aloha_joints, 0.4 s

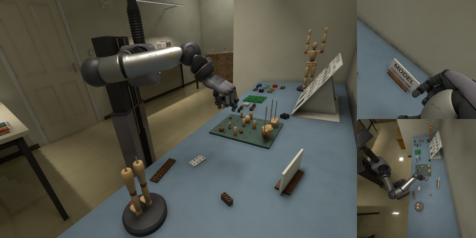R joints 104 95 79 111 -113 -63 59, 466 -400 943, 10 18 -98, 83 -55 -2, 22, tips 12 15 105, 12 63 105, 6 37 62, -9 34 55. Torso joints 728. Base. Camera 432 -922 1143, -22 89 -40, 98 19 -12
[1.821, 1.663, 1.382, 1.944, -1.969, -1.102, 1.023, 0.27, 0.012, 0.015, 0.105, 0.012, 0.063, 0.105, 0.006, 0.037, 0.062, -0.009, 0.034, 0.055, 0.728, 0.000, 0.000, 0.000]

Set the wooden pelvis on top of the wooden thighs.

[1.793, 1.309, 1.330, 1.817, -2.045, -1.085, 1.269, 0.27, 0.013, 0.015, 0.105, 0.012, 0.064, 0.105, 0.006, 0.037, 0.063, -0.009, 0.034, 0.055, 0.728, 0.000, 0.000, 0.000]
